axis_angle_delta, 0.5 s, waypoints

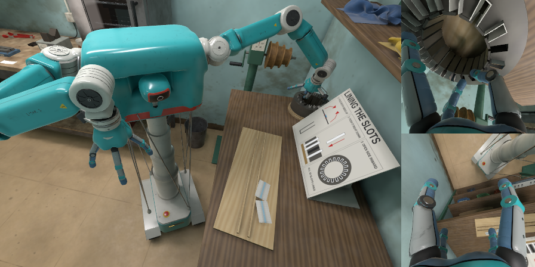R 401 -124 1185, 0 0 -100, 0 100 0, 126, tips 0 -73 123, 72 0 123, 0 72 123, -72 0 123. L 74 824 1006, -34 22 -91, 68 -61 -40, 15, tips 0 15 124, 96 0 108, 0 -14 124, -97 0 108. Base. Camera 767 -35 1605, -66 24 -71, 31 95 3

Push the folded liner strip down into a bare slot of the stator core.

right position: 0.0 -0.1 -0.1; rotation: 0.99 -0.05 0.09 0.1; thumb: 0.0 0.0 0.0; index: 0.0 0.0 0.0; middle: 0.0 0.0 0.0; ring: 0.0 0.0 0.0
left position: 0.0 0.0 -0.8; rotation: 0.91 0.39 -0.15 2.3; thumb: 0.0 0.0 0.0; index: 0.0 0.0 0.0; middle: 0.0 0.0 0.0; ring: 0.0 0.0 0.0
base: 0.0 0.0 0.0
